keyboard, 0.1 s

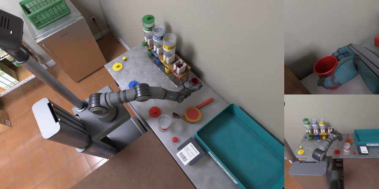R 268 1040 600, 20 43 88, 98 0 -22, 50, tips 13 6 105, 18 68 105, 3 68 105. Base. Camera 1082, -11 89 45, 99 12 0

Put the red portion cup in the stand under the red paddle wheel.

> a1 r1 s1 x16 thumb 0 1 0 index 0 -1 0
